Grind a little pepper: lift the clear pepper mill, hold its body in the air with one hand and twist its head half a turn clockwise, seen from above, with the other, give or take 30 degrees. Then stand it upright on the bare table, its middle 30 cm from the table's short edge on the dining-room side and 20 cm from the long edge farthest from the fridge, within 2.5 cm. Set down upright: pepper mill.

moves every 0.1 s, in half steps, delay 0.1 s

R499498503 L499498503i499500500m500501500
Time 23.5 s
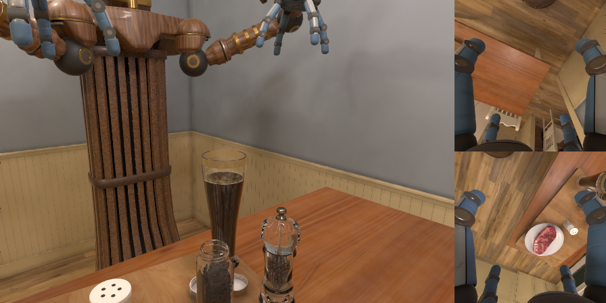C514 R424491368501600500539499408195t500390679i609500679m500609679r391500679e331445413 L548479481497600494470505595195t500610679i610500679m500390679r390500679e563442584

R505500502500494500500t500506500i494500500m500494500r506500500 L502504499500494500500t500494500i494500500m500506500r506500500
R516502500497486499500t500512500i489500500m500489500r511500500 L503514494498486501500t500488500i488500500m500512500r512500500
R526504497494480497500t500511500i489500500m500489500r511500500 L506522487496480500500t500489500i488500500m500512500r512500500
R534506495491476496500t500509500i489500500m500489500r511500500 L509526483492474498500t500491500i489500500m500511500r511500500
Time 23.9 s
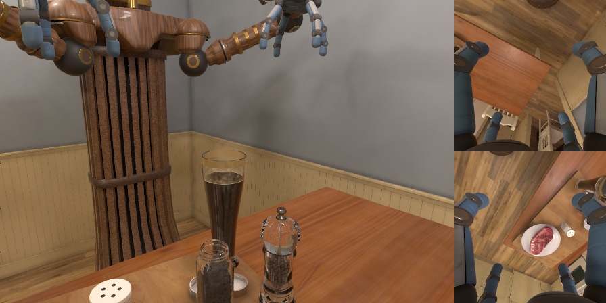C514 R428492367502600498548497412178t500401679i599500679m500599679r401500679e334446412 L549482479497600492461506592178t500599679i599500679m500401679r401500679e563442584

R536506495485472495500t500506500i489500500m500489500r511500500 L510526481488470495500t500494500i489500500m500511500r511500500
R536506498481472495500t500505500i489500500m500489500r511500500e510506494 L510526481484468495500t500495500i489500500m500511500r511500500
R534504499478474494500t500505500i489500500m500489500r511500500e505504497 L509526483481470495500t500495500i489500500m500511500r511500500
R533504497477474492500t500507500i489500500m500489500r511500500e501508497 L509526483478472494500t500493500i489500500m500511500r511500500
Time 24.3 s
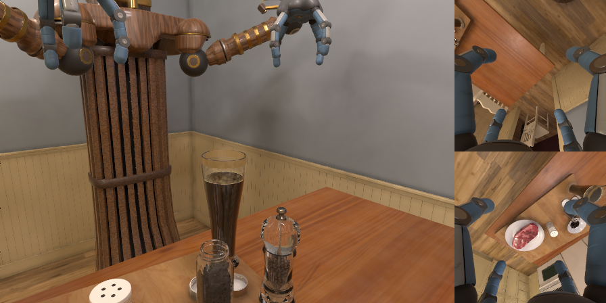C514 R435494365507599488563486424161t500408679i588500679m500588679r412500679e335448411 L551488474502599483443515581160t500592679i587500679m500413679r412500679e564443586

R532506496476474491500t500508500i489500500m500489500r511500500 L509526483477472492500t500492500i489500500m500511500r511500500
R532506496474476491500t500508500i489500500m500489500r511500500 L508524482477472492500t500491500i489500500m500512500r511500500
R532508496474476494500t500508500i489500500m500489500r511500500 L508526482475474493500t500491500i488500500m500512500r511500500
R532508496474476494500t500509500i489500500m500489500r511500500 L508526482474474494500t500491500i488500500m500512500r512500500
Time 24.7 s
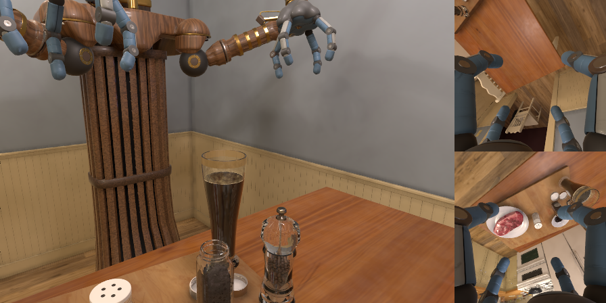C514 R443495363516595471576470442138t500417679i575500679m500575679r425500679e333450410 L554494469513594469428531562137t500583679i574500679m500426679r425500679e564445591

R535508496474476494500t500509500i488500500m500488500r512500500 L509526483475474496500t500491500i488500500m500512500r512500500
R535506496475476496500t500509500i488500500m500488500r512500500 L508526482477474497500t500491500i490500500m500505500r511500500
R535506496475476496500t500509500i488500500m500488500r512500500e504510495 L509526479476474498500t500490500i495500500m500505500r505500500
R536510495476476498500t500511500i487500500m500487500r513500500 L509528476476472498500t500488500i496500500m500504500r504500500
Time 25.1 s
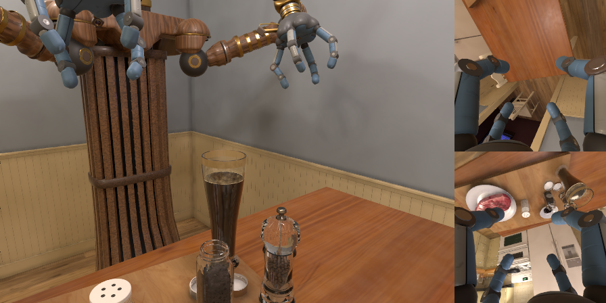C514 R452497361525587457584459465113t500428679i561500679m500561679r439500679e333453410 L556500463523587456418542540114t500571679i561500679m500437679r439500679e565448595

R540510493478474501500t500512500i487500500m500487500r513500500 L510530478478472501500t500498500m500502500
R543510491480472505500t500512500i494500500m500494500r506500500 L511530475479472507500t500493498i487500497m500513497r513500497
R546512492482472508500t500513500i494500500m500494500r506500500 L513532474481472511500t500497500i499500500m500501500r501500500
R548510491484472512500t500513500e538502490 L513532474484474516500t500494499i494500499m500507499r506500499
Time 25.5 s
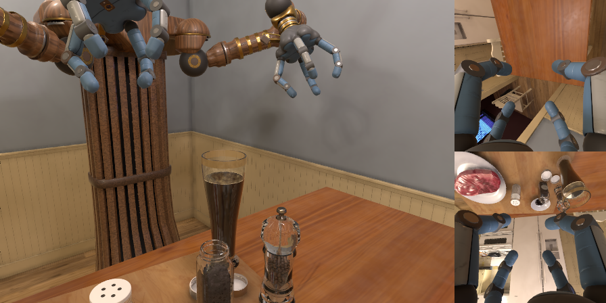C514 R463500358533579449590458493085t500445679i549500679m500549679r451500679e337455408 L560508456532579448410542510096t500561678i553500678m500446678r447500678e567455593

R548510491486470512500t500504499i492500498m500492498r508500498e542502490 L513530474483474519500t500498501i506500501m500495501r494500501
R548510491486470512500t500511496i481500493m500481493r519500493e544506489 L514530476483474519500
R547514489487472514500t500504499i497500499m500497499r503500499e547506489 L512530477486476520500
R545514490490472515500t500502501i505500502m500505502r495500502 L511530475487476521500
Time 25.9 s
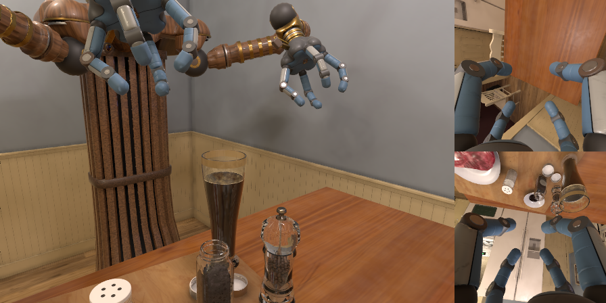C514 R473502356536578449593467515062t500455677i536500676m500536676r464500676e343455406 L562514450530578445405530490097t500559679i557500679m500442679r442500679e569462590

R545514490494470517500 L512530477486478524500
R545514490496470518500 L510528478487480526500
R543512491499472519500 L511526480488482528500
R542514492502472520500 L510524481489484529500
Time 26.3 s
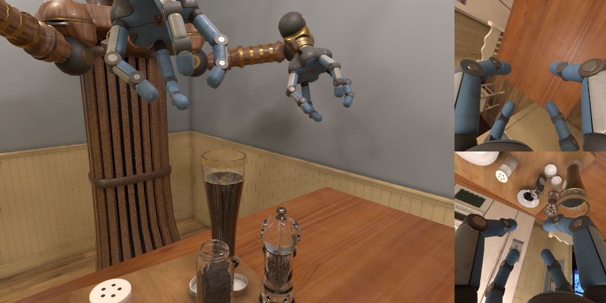C514 R484506353536582454591481538071t500454679i545500679m500545679r455500679e354456404 L565521444524578443405509471098t500559679i558500679m500441679r441500679e571472587

R539514492503472521500i501500500m500501500r499500500e570506497 L509522483490486531500
R539516492503474521500e576504500 L510522485490488531500
R537516493504474519500 L510522485490488531500
R536516491505472518500 L510520485491490533500
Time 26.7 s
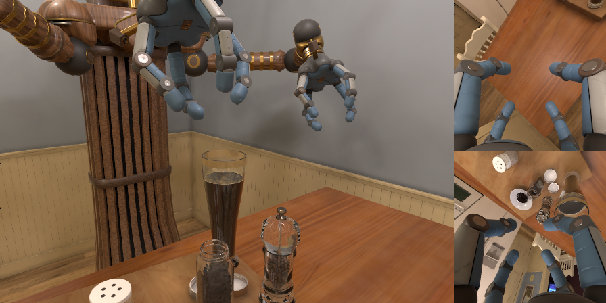C514 R493510351530588464583494556072t500454679i546500679m500546679r454500679e369457403 L567527440512579439409483461098t500559679i558500679m500441679r441500679e572484586

R534518490506472519500 L508520486494490533500
R535520492505472518500 L506520487494490533500
R535520492504470516500 L506520487492492534500
R533522493504470516500 L506518487492494534500
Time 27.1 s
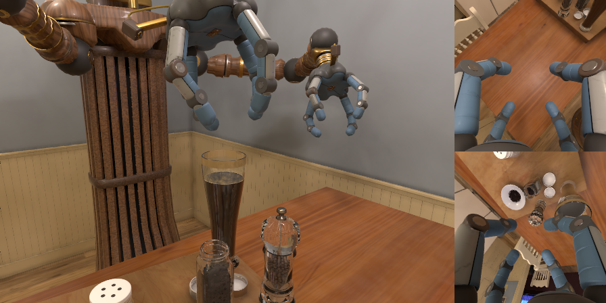C514 R502516348524594477566502576072t500454679i546500679m500546679r454500679e389462404 L569532436493576435422455456098t500559679i558500679m500441679r441500679e572498585

R531524494504470516500 L506518487494494533500
R531524494503468514500 L506520487494492533500
R528526493501468511500 L505520488494492533500
R525528495499470507500 L506520490495494535500
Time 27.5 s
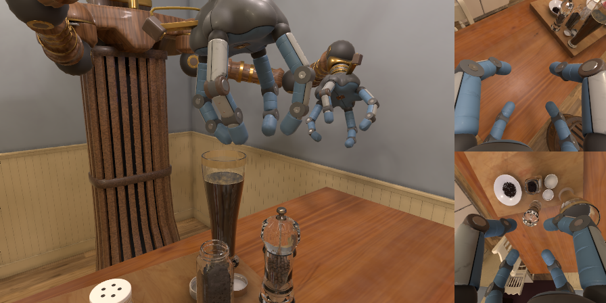C514 R510522347518597486544505590072t500454679i546500679m500546679r454500679e407467409 L571537433477569431440435454098t500559679i558500679m500441679r441500679e570509583

R520522495497476506500 L505520488496494534500
R514518497496482505500 L505520488496494534500
R506512499497488502500 L505522488496494534500
L505522488496494534500
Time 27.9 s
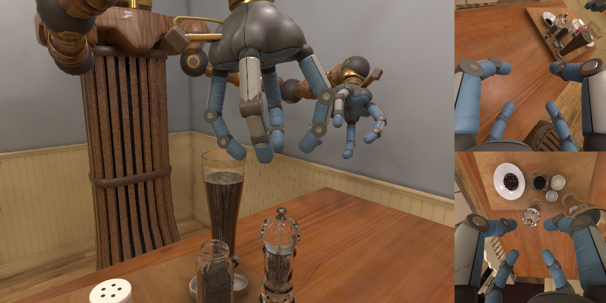C514 R514527345516598487530508595072t500454679i546500679m500546679r454500679e415470412 L572542430463559429462420453098t500559679i558500679m500441679r441500679e567519579

L504522486499496535500
L504524486501496534500
L504526486501494534500
L504528486504492535500
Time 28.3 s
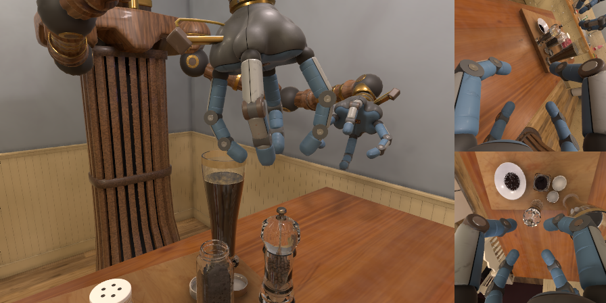C514 R514527345516598487530508595072t500454679i546500679m500546679r454500679e415470412 L573547427450547427487413452098t500559679i558500679m500441679r441500679e564527572

L504520491503494526500
hold
hold
L497496502
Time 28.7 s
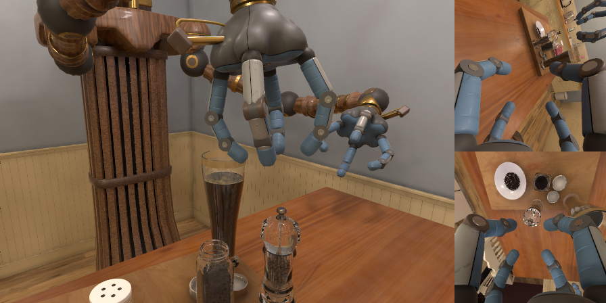C514 R514527345516598487530508595072t500454679i546500679m500546679r454500679e415470412 L574550425447542427499413450098t500559679i558500679m500441679r441500679e562529570

hold
hold
L496498500
R493498504 L494496501
Re511498507 L494496501
